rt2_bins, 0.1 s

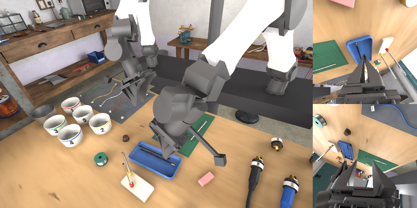R 414 -111 104, 20 55 -81, -96 -6 -28, 45. L 534 81 57, 26 -51 -82, 96 5 27, 5. Camera 763 246 474, -62 -48 -62, -55 83 -10

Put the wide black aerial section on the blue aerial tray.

0 128 128 128 128 128 128 101 132 128 126 128 128 128 255
